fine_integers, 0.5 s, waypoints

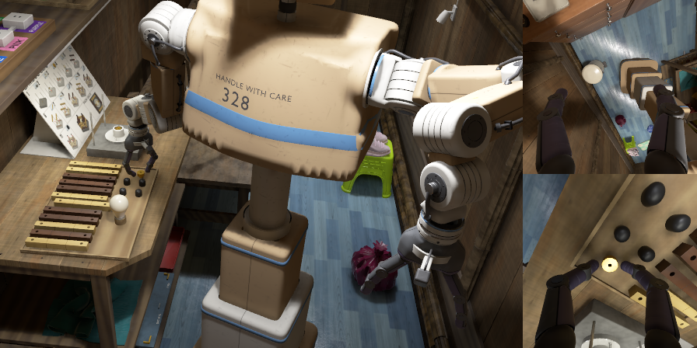R -204 -530 33, 0 0 -100, 83 -55 0, 32, tips 0 -25 146, 0 24 147. L 399 394 467, 0 0 -100, 0 -100 0, 126, tips 0 75 146, 0 -74 147. Base. Camera 1059 369 1113, -77 -29 -57, -40 91 7
-20425,-53038,3288,27655,14887,81,3206,0,-2470,14605,0,2396,14653,39945,39353,46702,31404,1,-35,12610,0,7456,14602,0,-7404,14655,0,0,0

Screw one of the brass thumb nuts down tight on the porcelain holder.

-20379,-53043,2861,27629,14887,24,2224,0,-1970,14605,0,1896,14653,39998,39356,46685,31411,1,-35,12610,0,7456,14602,0,-7404,14656,22,6,0
